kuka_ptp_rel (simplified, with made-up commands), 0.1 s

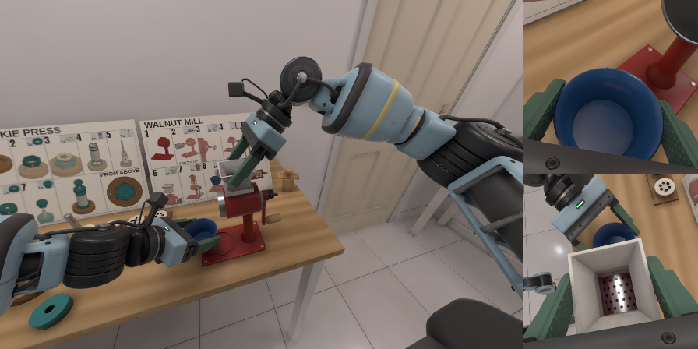R joints 128 40 -77 96 -61 73 -28, 519 -79 236, 4 64 -77, 100 -6 0, 65. L joints 139 33 -126 117 29 -19 -103, 530 12 64, 46 -68 -57, -83 -55 -1, 84. Torso joints 391. Base. Camera 202 -30 434, 79 -28 -55, -34 -94 0

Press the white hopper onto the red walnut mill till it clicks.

R: PTP_REL {A1 0.25, A2 0.10, A3 0.20, A4 -0.04, A5 0.21, A6 0.32, A7 0.07}
R: GRIP(54.8)
L: PTP_REL {A1 0.00, A2 0.01, A3 0.03, A4 0.08, A5 -0.02, A6 -0.09, A7 0.02}
L: GRIP(80.3)
